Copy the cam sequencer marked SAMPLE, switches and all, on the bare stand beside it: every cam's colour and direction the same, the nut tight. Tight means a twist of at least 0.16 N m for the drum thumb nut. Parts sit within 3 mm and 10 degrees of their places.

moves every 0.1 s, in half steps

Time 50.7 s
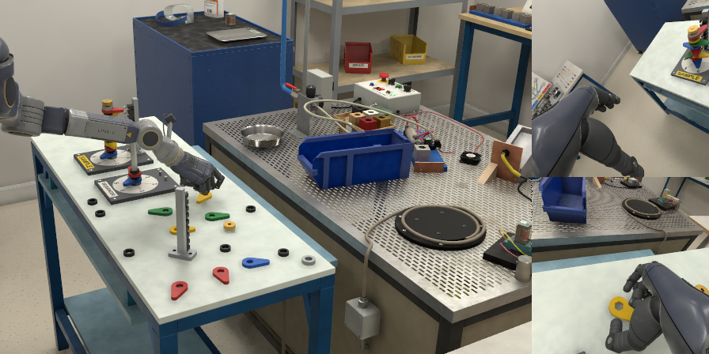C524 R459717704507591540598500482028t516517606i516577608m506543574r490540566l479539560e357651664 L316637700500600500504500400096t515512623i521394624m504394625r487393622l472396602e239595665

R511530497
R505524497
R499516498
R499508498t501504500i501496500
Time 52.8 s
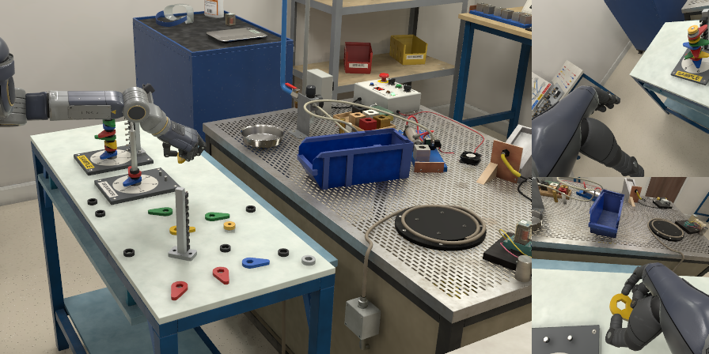C524 R444693708495592540599500513019t517523606i517569608m506544566r490541559l479540553e345645665 L316637700500600500504500400096t515512623i521394624m504394625r487393622l472396602e239595665

R431430516502470501500t500505498m500501498r500501498
R429434518499470502500t499506498i501492497m500501498l500501499
R426440519499470502500r500501499
R424446519500468500500r500501499l500501499
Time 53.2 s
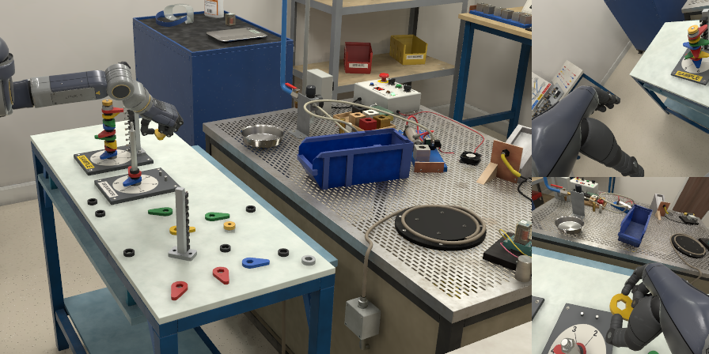C524 R429679713486591538594500534019t517523607i517569608m506545563r490542557l478541552e337641665 L316637700500600500504500400096t515512623i521394624m504394625r487393622l472396602e239595665

R429456518500466500500t500506498e472482496
R436468515499466502500e482482499
R449480513499468502500e492492500
R462490510500472500500t500504498i501494498e500500500
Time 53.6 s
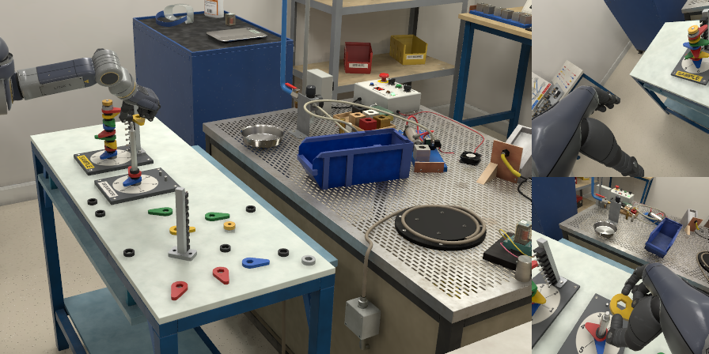C524 R414671716477591533582500557019t517523607i517569608m506545563r490542556l478542551e332638664 L316637700500600500504500400096t515512623i521394624m504394625r487393622l472396602e239595665

R476502506500478500500t500503499e504502501
R485508502502484501500t500502499i501496499m500499501l500500501e506502502
Rr500500501l501499501
R499502498499498502500m500499502r500500502l501499502
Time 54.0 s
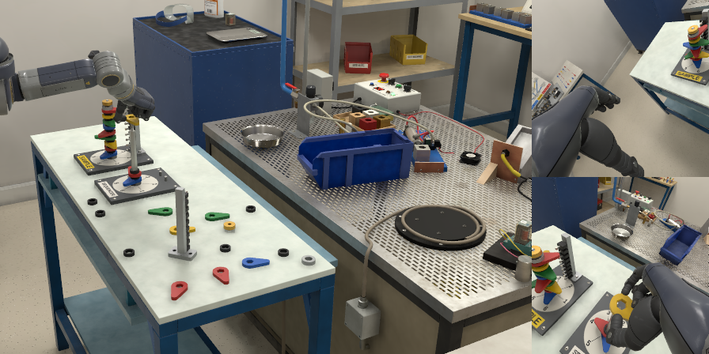C524 R411672717473591531575500566019t517523607i517570608m506544564r490542556l478542552e333638664 L316637700500600500504500400096t515512623i521394624m504394625r487393622l472396602e239595665

hold
R499498498
R499500498
R497508497500496500500
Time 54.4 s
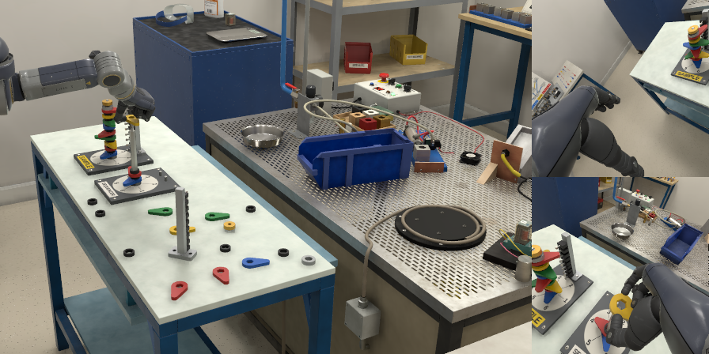C524 R411673717472591530574500567019t517523607i517570608m506544565r490542558l479541553e333638665 L316637700500600500504500400096t515512623i521394624m504394625r487393622l472396602e239595665

R496518499500492500500
R498522499
R499524498
R499520498
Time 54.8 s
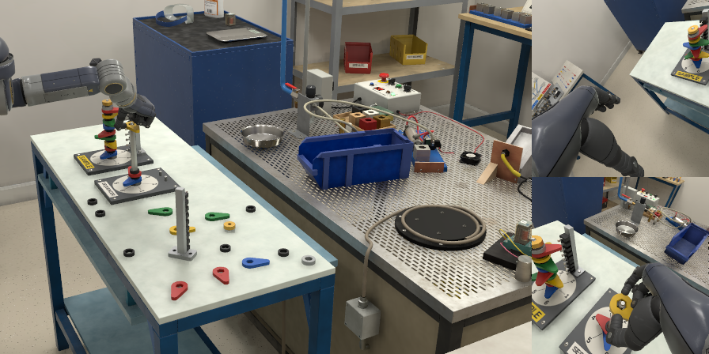C524 R410678717471591529572501569019t517523607i517570608m506544565r490542558l479541553e334641664 L316637700500600500504500400096t515512623i521394624m504394625r487393622l472396602e239595665

R499518498
R499518498
R499524498
R499536498
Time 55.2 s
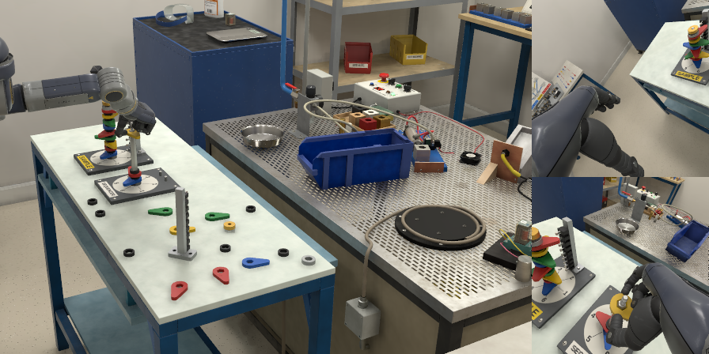C524 R410683717471591529572501569019t517523607i517570608m506544565r490542558l479541553e334644663 L316637700500600500504500400096t515512623i521394624m504394625r487393622l472396602e239595665

R499546498e500518492
R499556498e501522490
R499562498i500495498m500500501e502528486
R499566498e504530485
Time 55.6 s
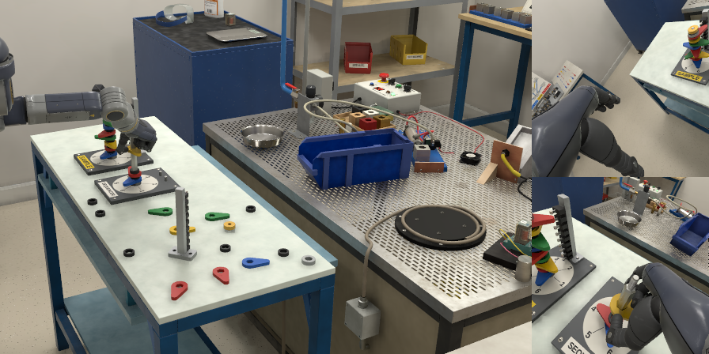C524 R410696718471591529572501569019t517523607i517570608m506544566r490542558l479541553e334649660 L316637700500600500504500400096t515512623i521394624m504394625r487393622l472396602e239595665

R499564498e504528485
R499554498e506524487
R499542498e505518491
R499526498
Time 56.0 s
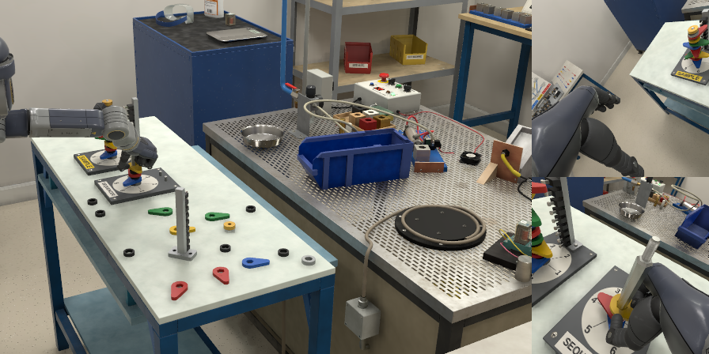C524 R410708718471591529572501569019t517523607i517570608m506544566r490542558l479541553e335654657 L316637700500600500504500400096t515512623i521394624m504394625r487393622l472396602e239595665

R499510498
R499502498
hold
hold
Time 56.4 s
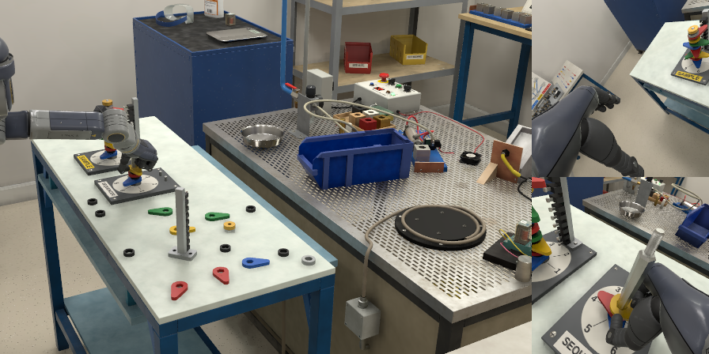C524 R410709718471591529572501569019t517523607i517570608m506544566r490542558l479541553e335655657 L316637700500600500504500400096t515512623i521394624m504394625r487393622l472396602e239595665

R499500498t500501499i500497499
Rt500501500i500499500
Rt500499500i500501500
R499496496t500497500i500502500
R508492488t499496501i499503500
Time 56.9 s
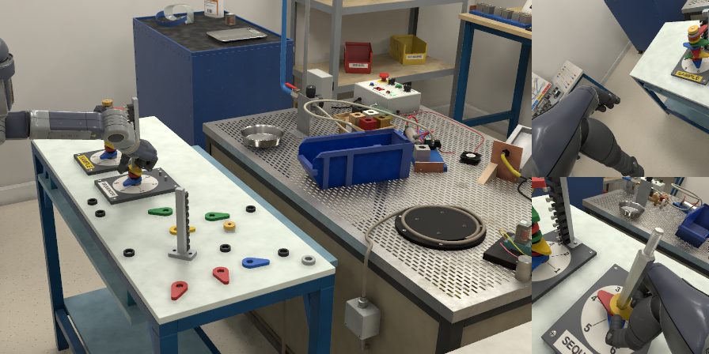C524 R410708717471591529572501569022t517521606i517572608m506544566r490542558l479541553e335655657 L316637700500600500504500400096t515512623i521394624m504394625r487393622l472396602e239595665

R515486477t499495500i499504500
R522478456i499505499m500500504r500500502l500499502
R523474438t501505499i501497499m500499508r500498508l500498507
R507478421500508500500t500503499r500498507l500498506e484506489
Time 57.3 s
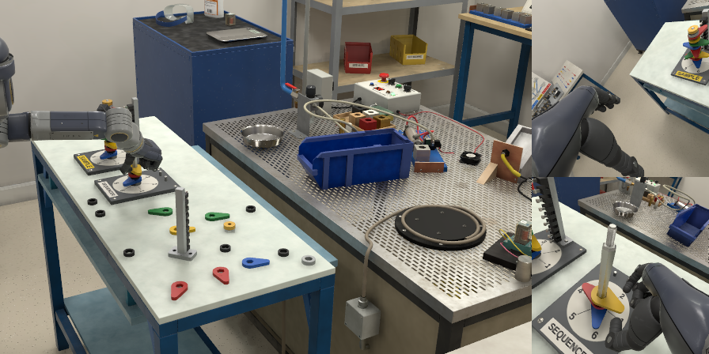C524 R415704707472591529573500568024t517520606i517574607m506543572r490541563l479539557e337656657 L316637700500600500504500400096t515512623i521394624m504394625r487393622l472396602e239595665

R484486408500514500500t500503500i500497500e458504478
R461498408500516500500t500502500i500498500e438506462
R444508416500516500500e426504453
R434516424500518500500e417492446
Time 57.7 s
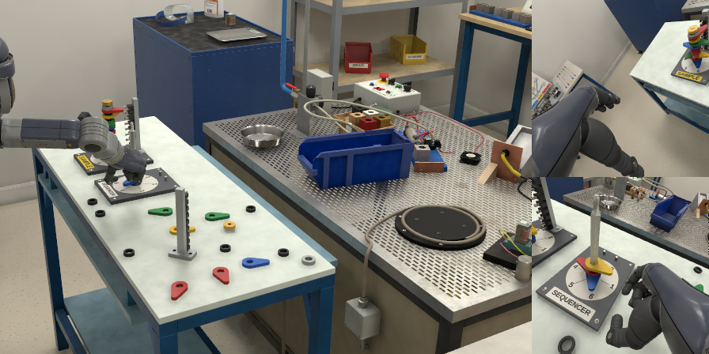C524 R406704688476591533581500559019t517523606i517571607m506543574r490540566l478539559e325657649 L316637699500600500504500400096t515512623i521394624m504394625r487393622l472396602e239595665

R432524430500518500500i500497500e414482443
R436530439499518502500i500499500
R444534447499516502500t500501500i500498500
R461536462498512499500i500501500
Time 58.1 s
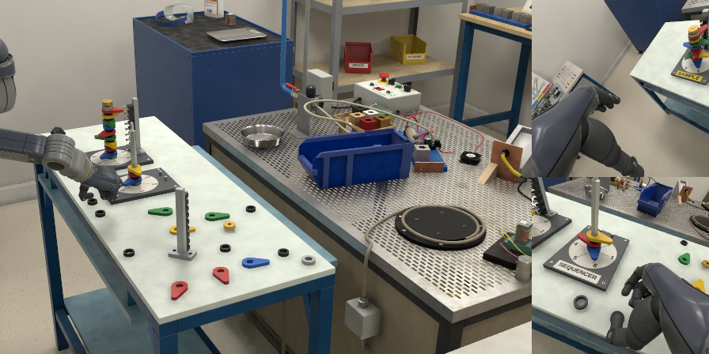C524 R394711676481591536588500548017t517524606i517569607m506543574r490540566l478539559e308653637 L316637699500600500504500400096t515512623i521394624m504394625r487393622l472396602e239595665

R477534479498510499500
R490520491
Rt500499500
R501500498
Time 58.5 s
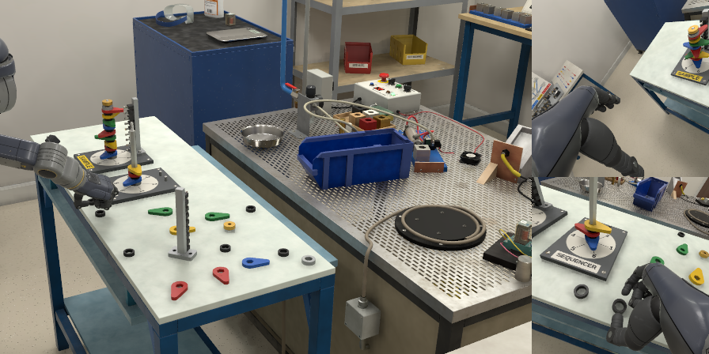C524 R392715674482591536589500545018t517524606i517570607m506543574r490540566l478539559e304651633 L316637700500600500504500400096t515512623i521394624m504394625r487393622l472396602e239595665

hold
R501502498
R508516502
R515532506
R514534504
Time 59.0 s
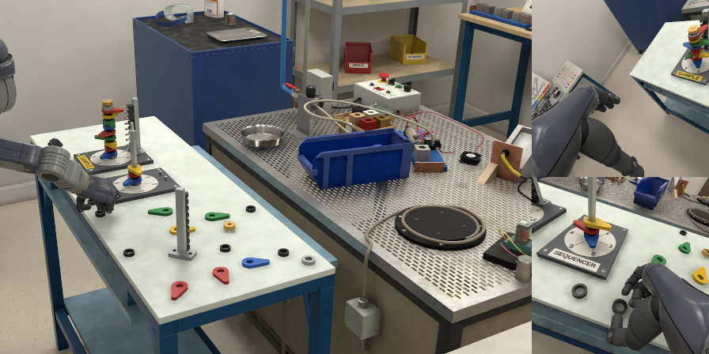C524 R393718675482591536589500545018t517524606i517570607m506543574r490540566l478539559e307654634 L316637699500600500504500400096t515512623i521394624m504394625r487393622l472396602e239595665

R508526500
R502516499
R499510498t501504500i500496500
Rt501505500
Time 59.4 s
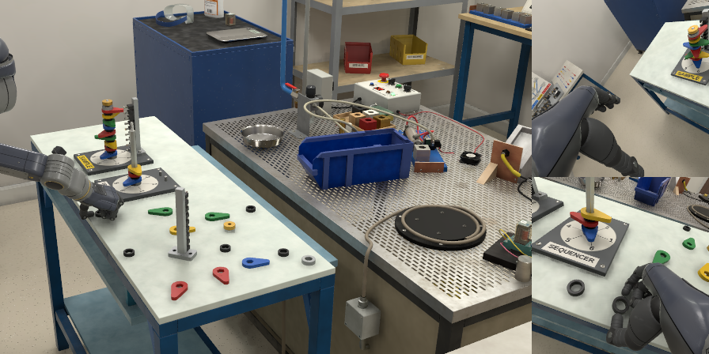C524 R394723676482591536589500545017t517524606i517569607m506543574r490540566l478539559e308657633 L316637700500600500504500400096t515512623i521394624m504394625r487393622l472396602e239595665

R501502498i501495500
Ri500495500
Rt499499500i500498500
Ri500499499
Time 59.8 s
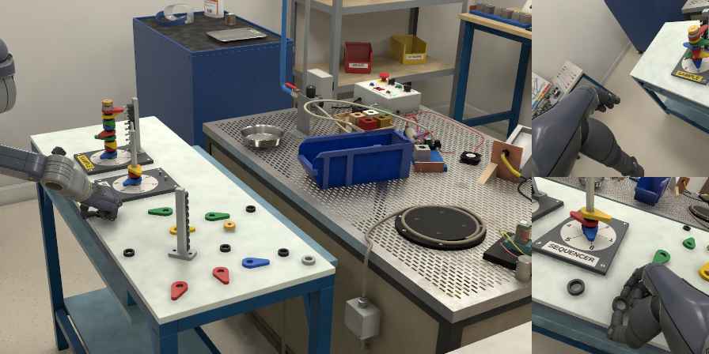C524 R394723676482591536589500545012t518527606i517565608m506543574r490540566l478539559e308657633 L316637699500600500504500400096t515512623i521394624m504394625r487393622l472396602e239595665

Rt499502499i500498499m500500497r500500497l501501498
R498500499
R498490499t500504499i501496499m500500497l501500497
R500476500m500500497r500500497l500500498
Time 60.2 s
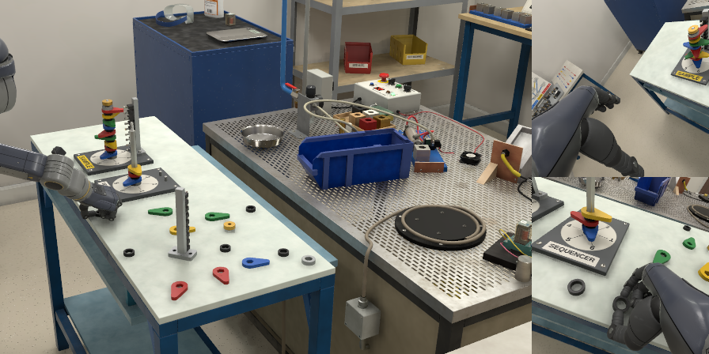C524 R394722676482591536589500545011t517528606i518565608m506543571r490540563l479540557e308656633 L316637700500600500504500400096t515512623i521394624m504394625r487393622l472396602e239596665

R505456505500498500500t500501500m500500497l500500498
R505438512500494500500i500497499m500500497l500501498
R509422521500488500500m500501498r500501499e511478536
R512412530500484500500
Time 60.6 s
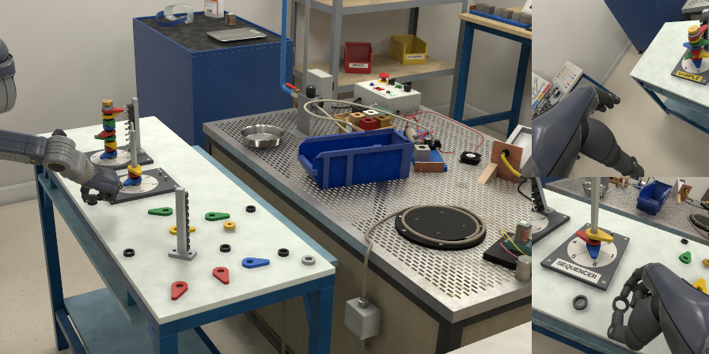C524 R395710679480592535587500549011t517528606i518565608m506543568r490540561l479540555e308652638 L316637700500600500504500400096t515512623i521394624m504394625r487393622l472396602e239595665

R517410538502484501500
R519412545501484502500
R522416550499484502500e542478557
R523420554500484500500e544470558
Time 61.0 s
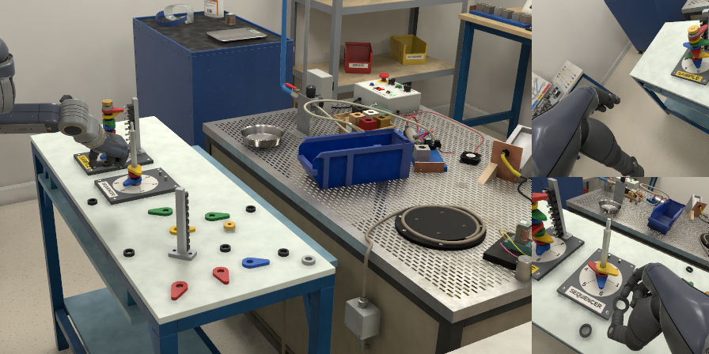C524 R399691689476592532581501559011t517528606i518565608m506544567r491541560l479540555e316648649 L316637700500600500504500400096t515512623i521394624m504394625r487393622l472396602e239595665

R523424560502482501500m500500501e549468555
R526428565502480501500e552468554
R528436570502480501500e558466551
R530446572500478500500e562466546
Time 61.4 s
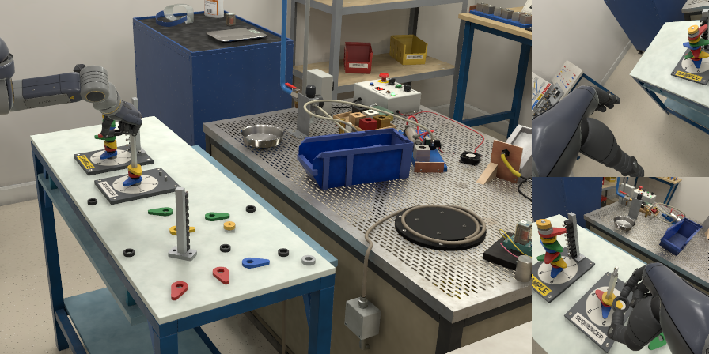C524 R405675703471591529571501570011t517528606i518565608m506544568r491541560l479540555e328641661 L316637700500600500504500400096t515512623i521394624m504394625r487393622l472396602e239595665

R528464570501476498500e563476536
R527484561502474499500e559482529
R517504542502480501500
R508512523502486501500
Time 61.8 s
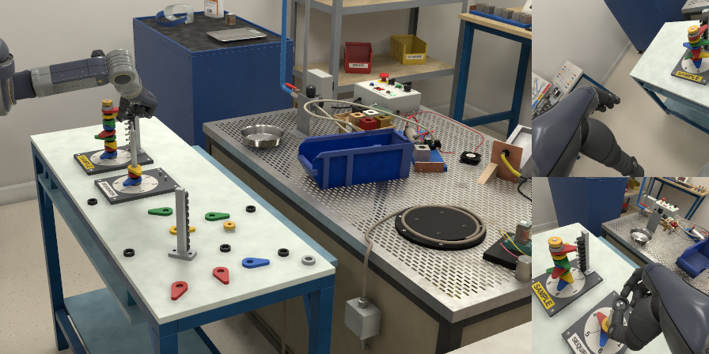C524 R410671716467592523558501582011t517528606i518565608m506544568r491541560l479540555e340637668 L316637700500600500504500400096t515512623i521394624m504394625r487393622l472396602e239595665

R500510508t501501499
hold
hold
hold
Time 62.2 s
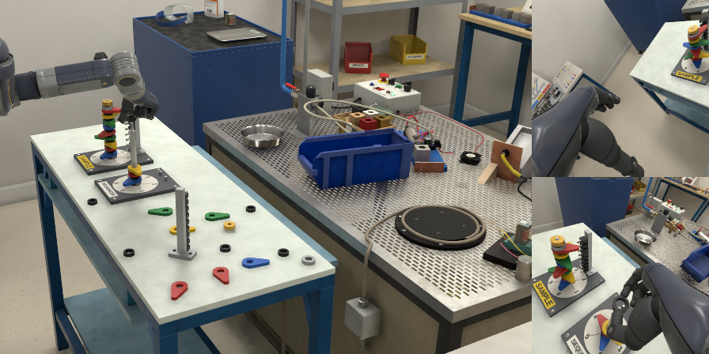C524 R411673717466591522555500583011t518528606i518565608m506544568r491541560l479540555e342637668 L316637699500600500504500400096t515512623i521394624m504394625r487393622l472396602e239595665

R499510498
R499520498
R499524498
R497522497
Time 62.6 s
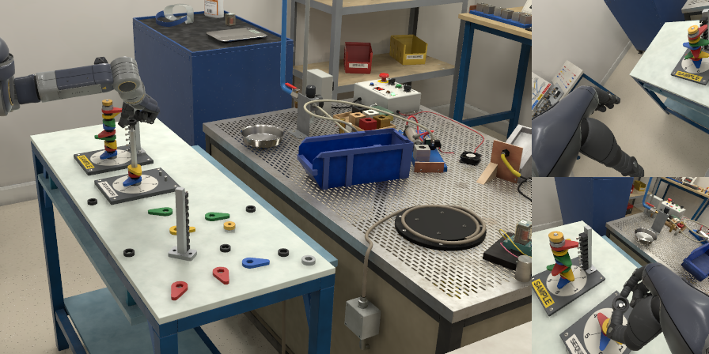C524 R411676717466591522555500583011t518528606i518565608m506544568r491541560l479540555e342639667 L316637700500600500504500400096t515512623i521394624m504394625r487393622l472396602e239595665

R497520497
R499518498
R499520498
R499524498
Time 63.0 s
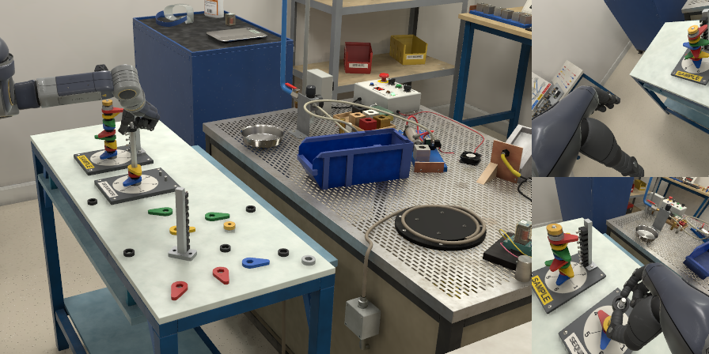C524 R410681717466591522555500583011t518528606i518565608m506544568r491541560l479540555e341642666 L316637700500600500504500400096t515512623i521394624m504394625r487393622l472396602e239595665

R499532498
R499542498e502514494
R499552498
R499558498
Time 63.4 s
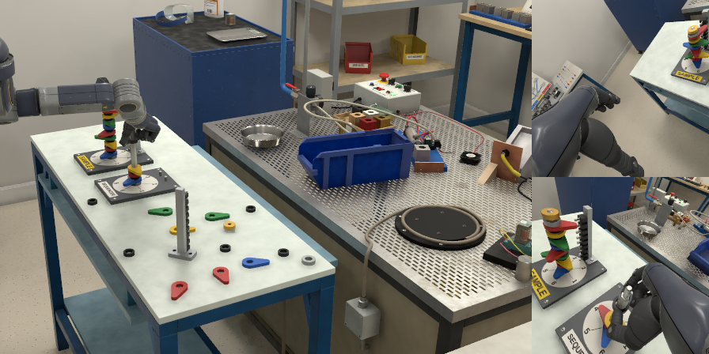C524 R410690717466591522555500583011t518528606i518565608m506544568r491541560l479540555e341646664 L316637700500600500504500400096t515512623i521394624m504394625r487393622l472396602e239595665

R499560498
R499558498
R499550498e505516491
R499538498
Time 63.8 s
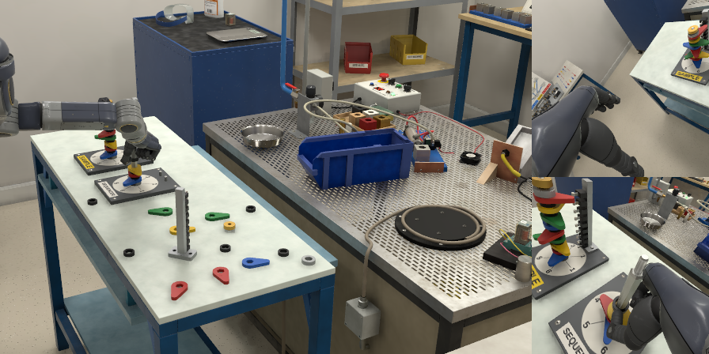C524 R410703717466591522555501583011t518528606i518565608m506544568r491541560l479540555e342651662 L316637700500600500504500400096t515512623i521394624m504394625r487393622l472396602e239595665

R499524498
R499510498
R499502498
hold
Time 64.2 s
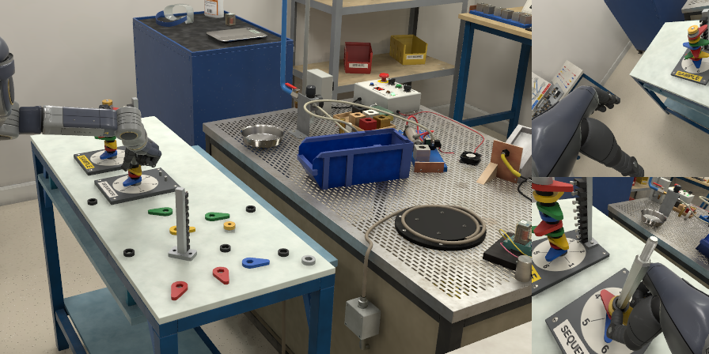C524 R410707717466591522555500583011t518528606i518565608m506544568r491541560l479540555e343652661 L316637700500600500504500400096t515512623i521394624m504394625r487393622l472396602e239595665

hold
R498500499t499501500
Rt499500500i500499500
Rt500499500i500501500
